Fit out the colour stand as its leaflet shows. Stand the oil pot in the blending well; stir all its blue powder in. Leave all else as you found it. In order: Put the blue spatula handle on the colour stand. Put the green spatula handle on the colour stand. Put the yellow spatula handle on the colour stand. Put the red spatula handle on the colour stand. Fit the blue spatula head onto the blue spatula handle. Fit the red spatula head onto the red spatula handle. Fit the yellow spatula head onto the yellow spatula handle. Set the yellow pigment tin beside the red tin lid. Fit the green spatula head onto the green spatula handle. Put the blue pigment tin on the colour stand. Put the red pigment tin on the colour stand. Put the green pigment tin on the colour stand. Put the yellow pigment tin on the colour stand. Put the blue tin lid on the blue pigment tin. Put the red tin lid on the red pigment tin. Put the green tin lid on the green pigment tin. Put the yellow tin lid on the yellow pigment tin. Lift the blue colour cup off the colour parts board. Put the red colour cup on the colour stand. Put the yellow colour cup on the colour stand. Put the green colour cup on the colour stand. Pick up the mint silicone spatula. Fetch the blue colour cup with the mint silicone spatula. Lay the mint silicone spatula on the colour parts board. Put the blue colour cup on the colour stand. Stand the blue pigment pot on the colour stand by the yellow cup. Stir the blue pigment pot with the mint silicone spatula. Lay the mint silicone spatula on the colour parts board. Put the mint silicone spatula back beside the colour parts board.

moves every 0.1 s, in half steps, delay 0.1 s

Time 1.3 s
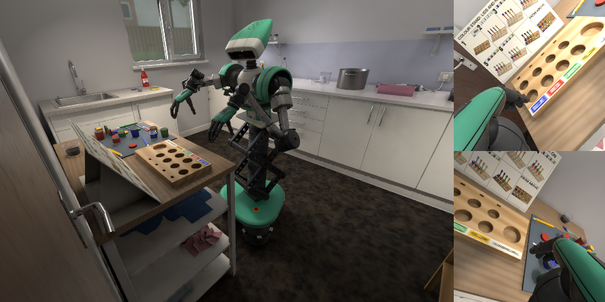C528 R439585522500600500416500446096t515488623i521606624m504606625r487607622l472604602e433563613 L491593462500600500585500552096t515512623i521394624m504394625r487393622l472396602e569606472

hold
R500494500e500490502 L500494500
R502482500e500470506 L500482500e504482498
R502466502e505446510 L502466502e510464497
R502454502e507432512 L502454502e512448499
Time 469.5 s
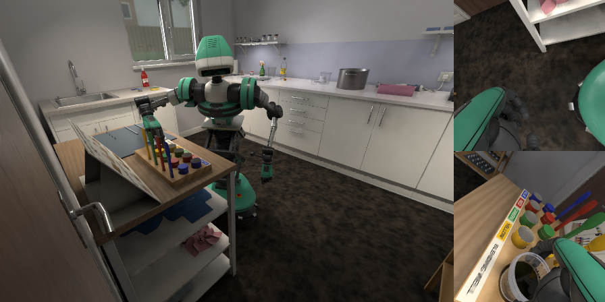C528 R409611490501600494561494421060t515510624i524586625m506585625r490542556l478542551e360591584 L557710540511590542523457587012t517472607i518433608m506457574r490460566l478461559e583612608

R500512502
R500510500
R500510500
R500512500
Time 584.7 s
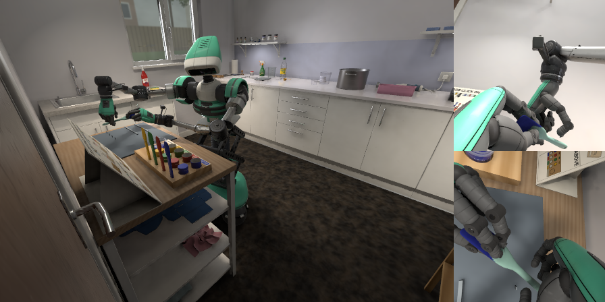C528 R339594524485588546514548413020t517522607i517572607m506543574r490541566l478540558e350570599 L358588527402519492510579560000t515462624i523448626m506447625r490458556l478458551e486607514

R502492496l501499501
R502486494
R504482494
R503482492
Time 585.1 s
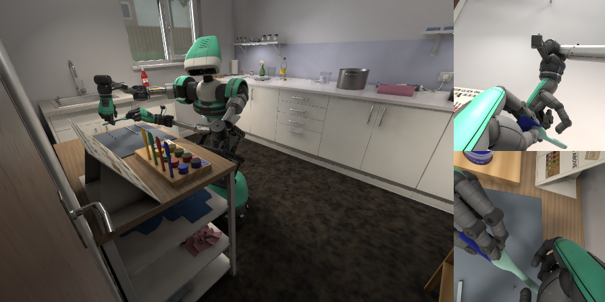C528 R340591522485588546514548413020t517522607i517572607m506543574r490541566l479539559e350569598 L358588527402519492510579560000t515462624i523448626m506447625r490458556l478458551e486607514

R504484494
R502490496
R502494498
hold
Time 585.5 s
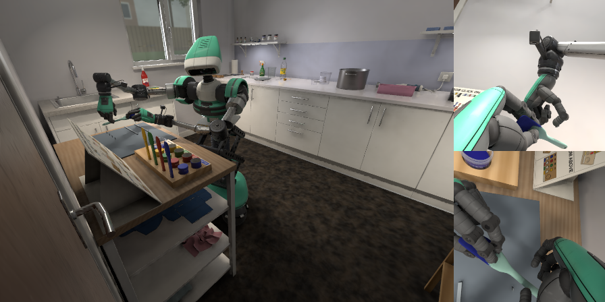C528 R340589521485588546514548413020t517522607i517572607m506543574r490541566l479539559e351568596 L358588527402519492510579560000t515462624i523448626m506447625r490458556l478458551e486607514

hold
hold
L500498500494502500500
R498498502 L500498500486504499500
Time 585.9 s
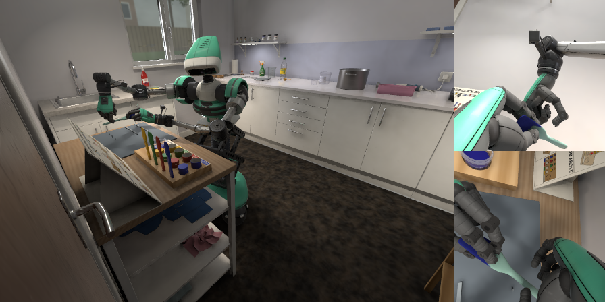C528 R340589521485588546514548413020t517522607i517572607m506543574r490541566l479539559e351568596 L358588527402519493511580559000t515462624i523448626m506447625r490458556l478458551e486607514

R496498502 L498496500476506500500
R496496502 L498496502468508498500e507474482
R496494502 L496494504458510499500
R496494502 L496494504452512497500
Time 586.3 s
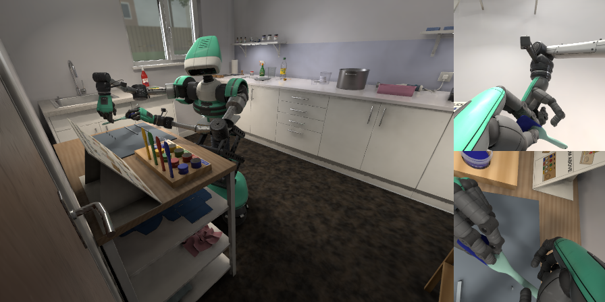C528 R339589522485588546514548413020t517522607i517572607m506543574r490541566l479539559e351567596 L358588527402518494514590540000t515462624i523448626m506447625r490458556l478458551e487602510

R496496504 L494494504448514497500
R494494504 L494494502448514497500e504454476
R494494504 L494494504448514497500
R494494502 L496492504448514497500
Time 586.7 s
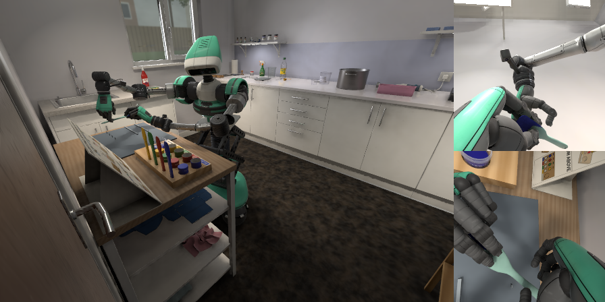C528 R338588522485588546514548413020t517522607i517572607m506543574r490541566l479539559e351567596 L357587528402518496518598504000t515462624i523448626m506447625r490458556l478458551e488594506

R496494502 L496492504448514495500
R496494502 L496494504448514495500
R496496504 L494494506448514497500
R494496504 L494494506448514497500
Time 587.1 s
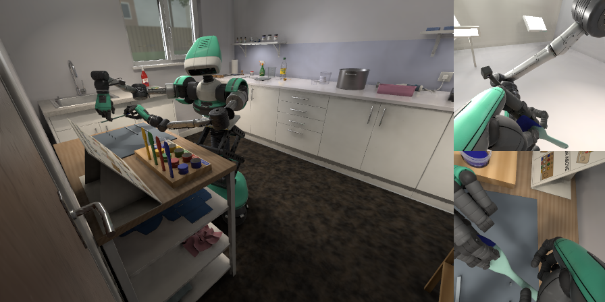C528 R337587523485588546514548413020t517522607i517572607m506543574r490541566l479539559e351567596 L356586529402520498520592467000t515462624i523448626m506447625r490458556l478458551e488583503

R496496504 L496494506448514497500
R498496502 L498496504450514495500
L498498502450514495500
L500498502448514495500
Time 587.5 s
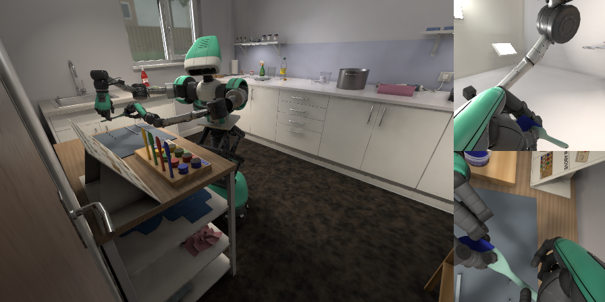C528 R337586523485588546514548413020t517522607i517572607m506543574r490541566l479539559e351566596 L355586529403522500517574435000t515462624i523448626m506447625r490458556l478458551e485569503

L500498502448514497500
L500498502448514497500t502483493m499509495
L500500504448514495500
L500500502448512495500
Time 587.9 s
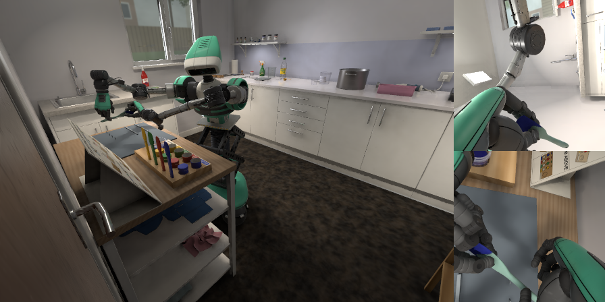C528 R337586523485588546514548413020t517522607i517572607m506543574r490541566l479539559e351566596 L355586529403525501510545411000t515462624i523448626m506447625r490458556l478458551e482556506

L500500504448512497500
L500500502448514497500
L500500502448514495500e486452529
L500498500448512495500
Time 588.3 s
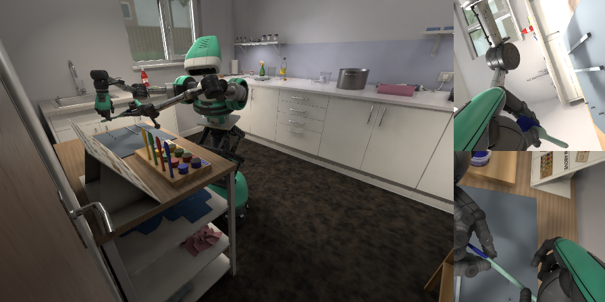C528 R337586523485588546514548413020t517522607i517572607m506543574r490541566l479539559e351566596 L355586529404527501502509400000t515462624i523448626m506448625r490458556l478458551e479545512

L500500500448512497500
L500498502448514497500e484458535
L500500502448512495500
L500500502448512495500e490462535
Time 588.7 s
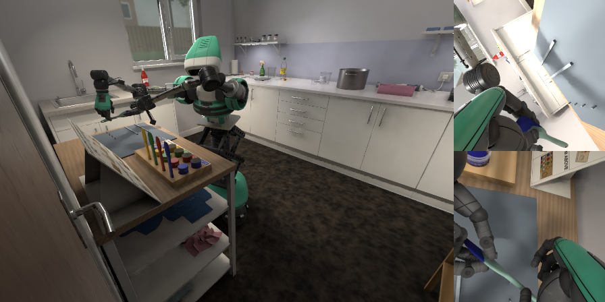C528 R337586523485588546514548413020t517522607i517572607m506543574r490541566l479539559e351566596 L355586528404529499493473404000t515462624i523448626m506448625r490458556l478458551e476536518

L500500502448512497500
L502498502450512497500
L502500500456512497500e490472535
L500498500462510497500
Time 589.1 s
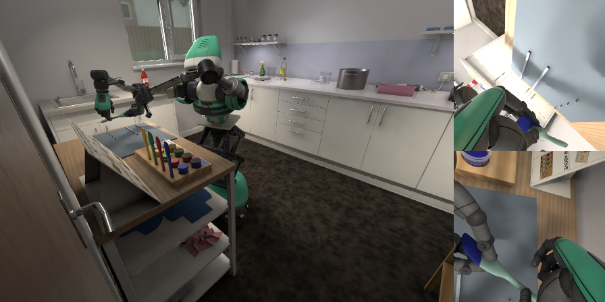C528 R337586523485588546514548413020t517522607i517572607m506543574r490541566l479539559e351566596 L355586528405531497484442420000t515462624i523448626m506448625r490458556l478458551e474529526

L500500500472506498500
L500498502478504499500e497488514
L500500502488502499500
hold
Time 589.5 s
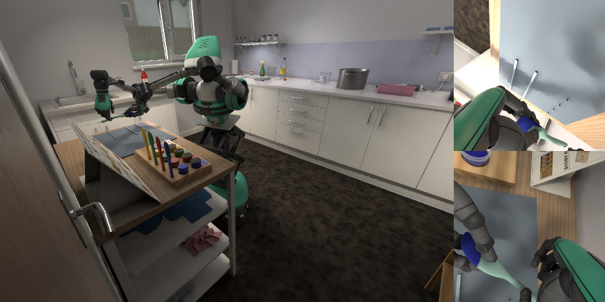C528 R337586523485588546514548413020t517522607i517572607m506543574r490541566l479539559e351566596 L355586528405531496480430431000t515462624i523448626m506448625r490458556l478458551e473527529

hold
hold
R498500506503498492500t500501499i500499500
R497500510509496485500t500504498i500497499m500500499r500500499l500500499
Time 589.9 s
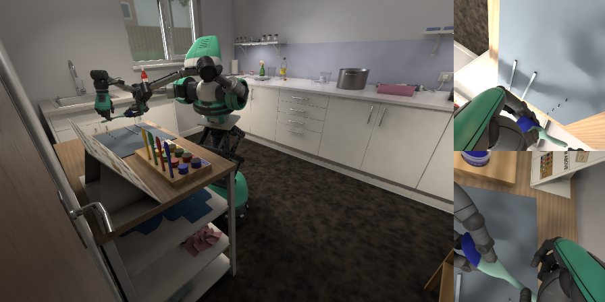C528 R337586524487588546515548414020t517522607i517572607m506543574r490541566l479539559e351566596 L355586528405532496480430431000t515462624i523448626m506448625r490458556l478458551e473527529

R497506512511496485500t500504499i500496500m500500501r500499500l500500501
R497512514509496487500t500502500i500498500m501500500r500500499l500501500
R497518516t500500501i500499501m500500501r500500501l500500501
R497520516t500498500i500499500r499500500
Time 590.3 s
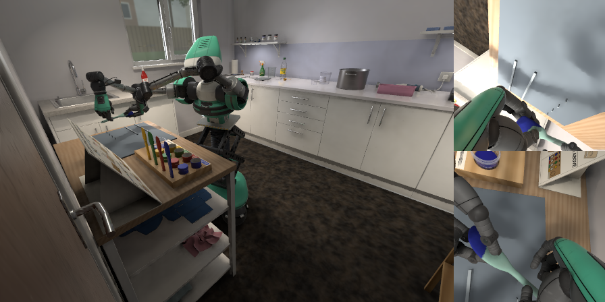C528 R336589526493585551522552417015t517526606i517569607m506543574r490540566l479539559e351567595 L355586528405532496480431431000t515462624i523448626m506448625r490458556l478458551e473527529

R499518512t501502499i501496499m500500499r500500499l500500499
R501514510t500501500i500499500m500501500r499500500l501500500
R500508506t500503499i500497499m500500499r500500499l500500499
R500504504t500501501i500500501m500500501r500500501l500500501
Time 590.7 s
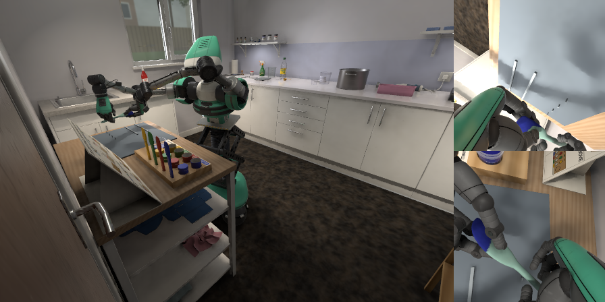C528 R336592529493585552522552417014t517526606i517567607m506544574r490540566l479539559e350569598 L355586528405532496480431431000t515462624i523448626m506448625r490458556l478458551e473527529

Rt500501500i500498500r501500500l500500499
R500500500t500500501i500501501r500500501l500500501 Lt501483494i499510496
hold
hold
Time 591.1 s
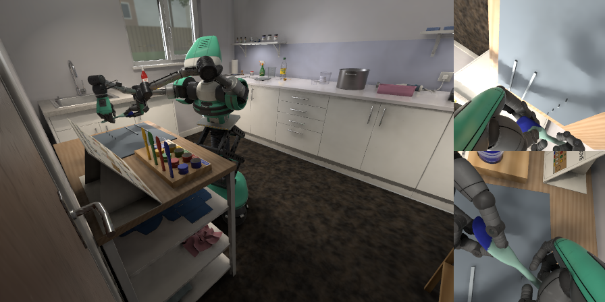C528 R336592529493585551521552417012t517527606i517566608m506543574r490540566l478539560e350569598 L355586528405532496480431431000t515462624i524448625m506447625r490458556l478458551e473527529

hold
Rt500505500i500495500l501500500 Li497508497
hold
Ri501495500
